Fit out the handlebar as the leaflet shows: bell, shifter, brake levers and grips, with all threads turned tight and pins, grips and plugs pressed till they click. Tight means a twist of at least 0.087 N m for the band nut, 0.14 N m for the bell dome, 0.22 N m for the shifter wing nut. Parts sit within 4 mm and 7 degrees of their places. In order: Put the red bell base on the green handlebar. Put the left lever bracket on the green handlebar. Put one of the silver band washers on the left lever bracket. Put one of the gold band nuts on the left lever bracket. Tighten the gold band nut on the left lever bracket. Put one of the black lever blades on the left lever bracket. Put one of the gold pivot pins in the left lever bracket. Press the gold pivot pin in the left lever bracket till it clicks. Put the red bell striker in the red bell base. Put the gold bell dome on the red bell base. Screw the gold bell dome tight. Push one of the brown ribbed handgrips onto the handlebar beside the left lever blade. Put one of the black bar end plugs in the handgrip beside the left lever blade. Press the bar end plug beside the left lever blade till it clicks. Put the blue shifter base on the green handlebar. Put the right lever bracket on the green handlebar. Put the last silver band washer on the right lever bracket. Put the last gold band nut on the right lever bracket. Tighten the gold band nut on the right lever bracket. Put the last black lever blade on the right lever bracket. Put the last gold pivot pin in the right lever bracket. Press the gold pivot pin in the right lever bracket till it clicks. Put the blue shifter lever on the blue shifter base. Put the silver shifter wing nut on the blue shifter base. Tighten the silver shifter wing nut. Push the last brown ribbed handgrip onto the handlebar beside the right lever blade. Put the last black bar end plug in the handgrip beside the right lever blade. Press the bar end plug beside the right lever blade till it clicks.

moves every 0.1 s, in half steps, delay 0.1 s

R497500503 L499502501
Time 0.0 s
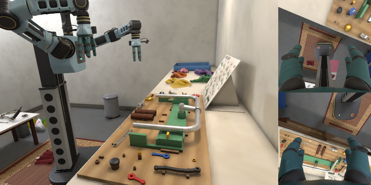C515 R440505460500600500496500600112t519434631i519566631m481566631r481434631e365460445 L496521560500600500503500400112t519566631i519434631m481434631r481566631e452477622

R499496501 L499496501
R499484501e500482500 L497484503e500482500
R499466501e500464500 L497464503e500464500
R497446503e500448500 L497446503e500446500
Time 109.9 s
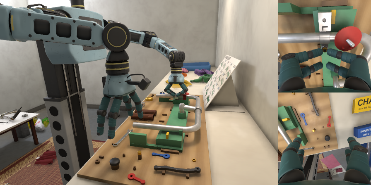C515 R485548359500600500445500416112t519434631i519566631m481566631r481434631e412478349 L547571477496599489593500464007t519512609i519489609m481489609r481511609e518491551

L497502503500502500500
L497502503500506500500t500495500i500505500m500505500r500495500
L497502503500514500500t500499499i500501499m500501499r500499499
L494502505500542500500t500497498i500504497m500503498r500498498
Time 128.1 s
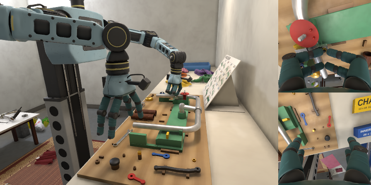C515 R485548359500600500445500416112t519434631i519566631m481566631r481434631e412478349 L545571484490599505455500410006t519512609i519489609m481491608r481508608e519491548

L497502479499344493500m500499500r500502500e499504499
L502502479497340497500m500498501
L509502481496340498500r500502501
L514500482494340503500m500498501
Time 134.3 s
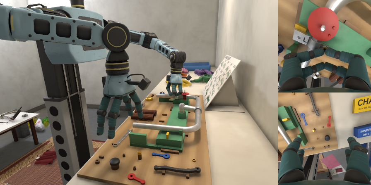C515 R485548359500600500445500416112t519434631i519566631m481566631r481434631e412478349 L544571481488599500504500400000t519508609i519492609m481494607r481506607e518493549

L510502523500652500500
L509502516500612500500
hold
hold
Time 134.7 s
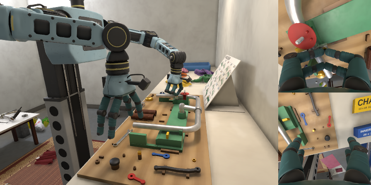C515 R485548359500600500445500416112t519434631i519566631m481566631r481434631e412478349 L546571485491599508431500428000t519508609i519492609m481494607r481506607e519491548

hold
hold
hold
Lt500496497i500507496m500504497r500496497
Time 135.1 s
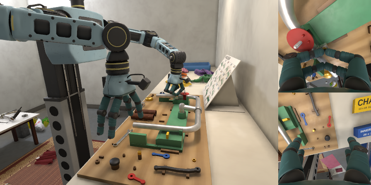C515 R485548359500600500445500416112t519434631i519566631m481566631r481434631e412478349 L546571485492599509423500437000t519508609i519492609m481494607r481506607e519490547

L499502501500492500500t500499499i500502499m500501499r500499499
L494502497500460500500t500501500i500499500m500499500r500501500
L490502492500424500500t500504500i500496500m500497500r500503500
L488504487499386496500
L489504483499364493500t500502500
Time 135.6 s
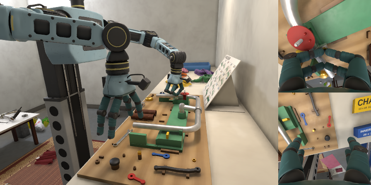C515 R485548359500600500445500416112t519434631i519566631m481566631r481434631e412478349 L546571485491599508435500424003t519509609i519491609m481493608r481507608e519491547

L492504480499350493500i500499500
L498502480497344494500
L504502480497342497500
L508502479496340501500m500498501r500502501e499506496
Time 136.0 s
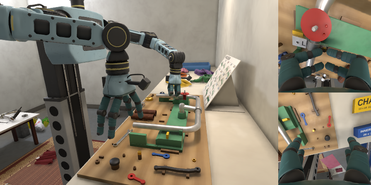C515 R485548359500600500445500416112t519434631i519566631m481566631r481434631e412478349 L544572481492600500506501400008t519512609i519488609m481491608r481509608e518493549

L514502482496340504500
L516500485494348505500m500498501r500502501
L512500492494390505500
L506502497497436503500
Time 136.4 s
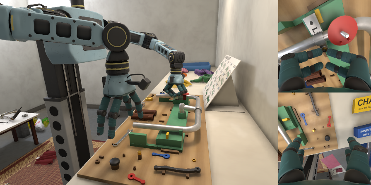C515 R485548359500600500445500416112t519434631i519566631m481566631r481434631e412478349 L546571477494599492580499440008t519512609i519488609m481490608r481510608e518494550

hold
hold
hold
hold
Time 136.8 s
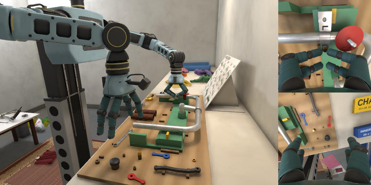C515 R485548359500600500445500416112t519434631i519566631m481566631r481434631e412478349 L547572477496599489593500464008t519512609i519488609m481489609r481511609e517495551

Lt500495500i500505500m500505501r500496501
hold
Lt500497500i500505500m500505500r500495500
Li500501499m500501499r500499499
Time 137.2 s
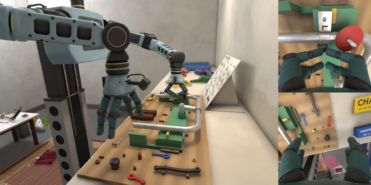C515 R485548359500600500445500416112t519434631i519566631m481566631r481434631e412478349 L547571477496599489593500464002t519508609i519491609m481492609r481509609e517495551

Lt500497497i500504496m500504496r500496496
Lt500496497i500506496m500505496r500495496
Lt500496497m500505496r500494496
Lt500495497i500507496m500505497
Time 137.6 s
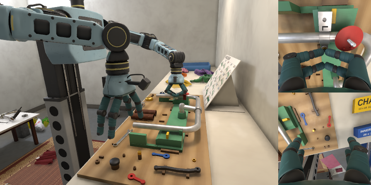C515 R485548359500600500445500416112t519434631i519566631m481566631r481434631e412478349 L547571477496599489593500464000t519508609i519491609m481494608r481506608e517495551

Li500508495m500506496r500494496
L500502503
Lt500494496i500509494m500507495r500493495
L498502504499504501500
L496502504499520501500t500493495i500510493m500508494r500492494
L494502505499540501500i500511492
L491502508500556500500m500509494r500491494
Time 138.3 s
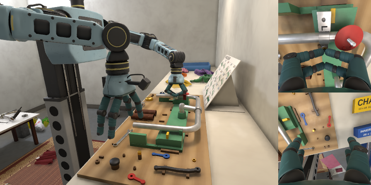C515 R485548359500600500445500416112t519434631i519566631m481566631r481434631e412478349 L547571477495599489591500460000t519508609i519491609m481495608r481506608e517495551

L491502508499564499500t500492494m500509493r500491493
L491502508499566499500
L492502510500566500500
L491502511500566500500
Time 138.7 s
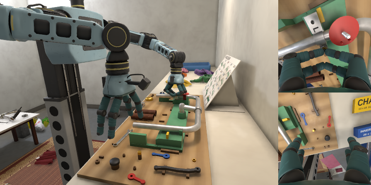C515 R485548359500600500445500416112t519434631i519566631m481566631r481434631e412478349 L546571478492599491573500431000t519508609i519491609m481495608r481505608e517494550

L494502511500566500500
L494504511500566500500
L495504513500566500500i500513490m500510492r500490492
L495502513499568501500t500490492i500515488m500512490r500488490
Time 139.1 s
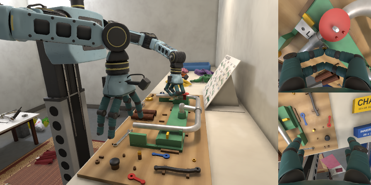C515 R485548359500600500445500416112t519434631i519566631m481566631r481434631e412478349 L545571479489599495544500410000t519508609i519491609m481495608r481505608e518494550

L497502514499568501500t500489491i500516486m500513488r500487488
L498502513499568501500
L499502514500568500500i500517486m500514488r500486488
L501502513500566500500t500488490i500517485m500514487r500486487
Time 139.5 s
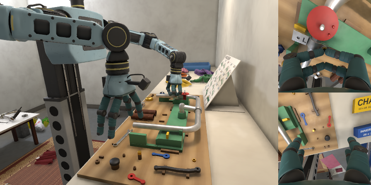C515 R485548359500600500445500416112t519434631i519566631m481566631r481434631e412478349 L544571481488599499508500400000t519508609i519491609m481495608r481505607e518494549

L501504513500566500500
L501504513500566500500t500488489i500518483m500515486r500485486
L504504513500568500500t500487489
L504504513500568500500i500519482m500516485r500484485
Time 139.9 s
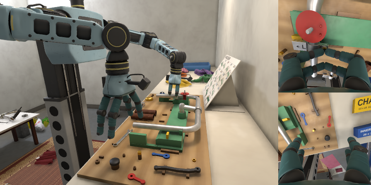C515 R485548359500600500445500416112t519434631i519566631m481566631r481434631e412478349 L544571483489599504473500404000t519508609i519491609m481495607r481505607e518493548

L505502512499564501500
L504502510499548501500t500486488i500520481m500516484r500484484
L503504506
Lt500486487i500521480m500517483r500483483
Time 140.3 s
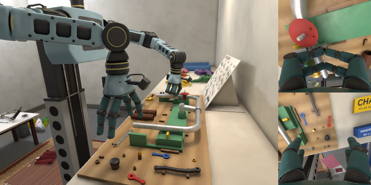C515 R485548359500600500445500416112t519434631i519566631m481566631r481434631e412478349 L545571484490599507444500417000t519508609i519491609m481495607r481505607e519492548

hold
Lt500485486i500521479m500518482r500482482
hold
Lt500488490i500517485m500514487r500486487
Lt500496497i500507496m500505496r500495496
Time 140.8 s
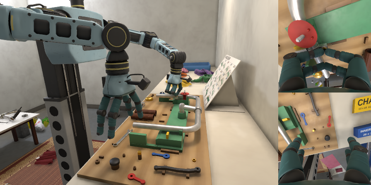C515 R485548359500600500445500416112t519434631i519566631m481566631r481434631e412478349 L545571485490599507442500419000t519508609i519491609m481495607r481505607e519492548

Lt500501500i500499500m500499500r500501500
Lt500504500i500497500m500497500r500503500
Li500496500m500497500r500503500
hold
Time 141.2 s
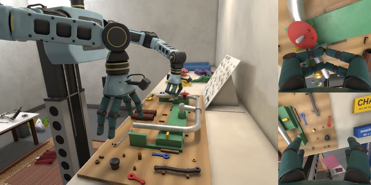C515 R485548359500600500445500416112t519434631i519566631m481566631r481434631e412478349 L545572484490599507441500419004t519510609i519490609m481493608r481507608e519492548

hold
hold
L494500497500456497500m500498500r500501500e505496487
L493500490499414496500
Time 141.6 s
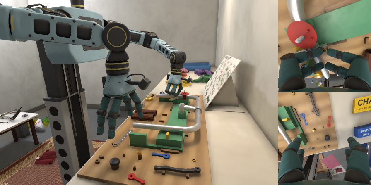C515 R485548359500600500445500416112t519434631i519566631m481566631r481434631e412478349 L545572484490599507442500418008t519512609i519488609m481491608r481509608e519492548

L494500484499380496500
L494502481499366499500i500501500r500501500
L499502482499360501500r500502501
L502500482498364504500m500499501
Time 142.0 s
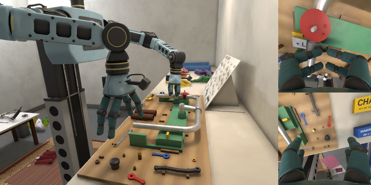C515 R485548359500600500445500416112t519434631i519566631m481566631r481434631e412478349 L544571482490599500500500400008t519512609i519488609m481490608r481510608e518493549

L503500489498400504500
L502500493500442503500
hold
hold
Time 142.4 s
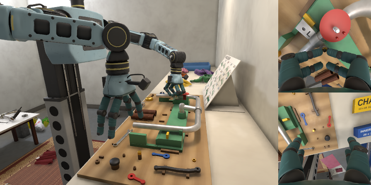C515 R485548359500600500445500416112t519434631i519566631m481566631r481434631e412478349 L545571479489599494550500414007t519512609i519488609m481489609r481511609e518494550

hold
hold
Lt500495500i500505500m500505500r500495500
hold
Lt500495500i500505500m500505500r500495500
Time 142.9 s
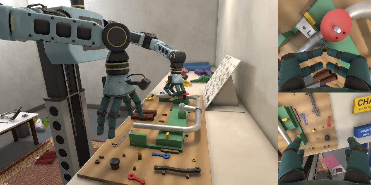C515 R485548359500600500445500416112t519434631i519566631m481566631r481434631e412478349 L545571479489599494552500415005t519511609i519489609m481490609r481510609e518494550

Lt500500499i500501500m500500499r500500499
Lt500497497i500504496m500503497r500497497
Lt500496496i500506495m500505496r500495496
Lt500495497
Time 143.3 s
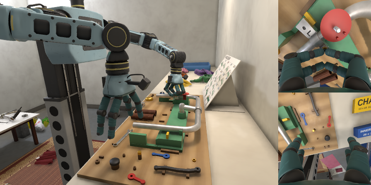C515 R485548359500600500445500416112t519434631i519566631m481566631r481434631e412478349 L545571479490599494552500414000t519508609i519492609m481493608r481507608e518494550

Li500507495m500505497r500495497
Li500508495m500506497r500495497
Lt500494496i500508494m500506496r500494496
hold
L498502504500504500500i500510493m500507495r500493495
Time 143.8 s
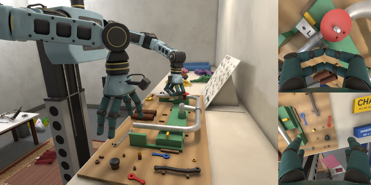C515 R485548359500600500445500416112t519434631i519566631m481566631r481434631e412478349 L545571479490599494552500414000t519508609i519492609m481495608r481506608e518494550

L498502507500518500500
L497502508500534500500t500493495i500511492m500508494r500492494
L495502510500546500500
L497504511500554500500t500492494i500512490m500509493r500491493
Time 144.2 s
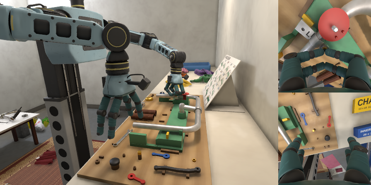C515 R485548359500600500445500416112t519434631i519566631m481566631r481434631e412478349 L544571479489599496542501409000t519508609i519492609m481495608r481506608e518494550

L497502511499556501500
L498504513499558501500t500491494i500514489m500510492r500490492
L499504511499558501500
L499504511499556499500t500490493i500515488m500511491r500489492
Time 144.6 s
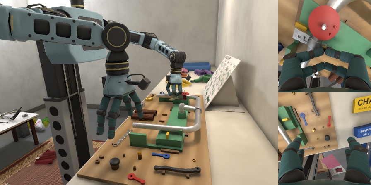C515 R485548359500600500445500416112t519434631i519566631m481566631r481434631e412478349 L544571481488599499513500401001t519508609i519491610m481495608r481505607e518494549

L500504508500540500500
Lt500489491i500516486m500512490r500488490
L500504506500510500500
Li500517485m500513489r500487489
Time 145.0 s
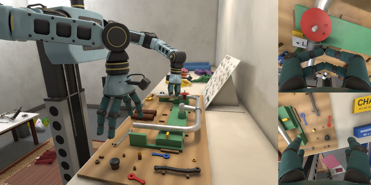C515 R485548359500600500445500416112t519434631i519566631m481566631r481434631e412478349 L544571482488599501493500400001t519508610i519491610m481495608r481505608e518493549

hold
Lt500488490i500518484m500514488r500487488
Lt500491493i500514488m500511491r500489491
Lt500497497i500505496m500504497r500496497
Lt500501500i500499500m500499500r500501500
Lt500504500i500496500m500497500r500503500
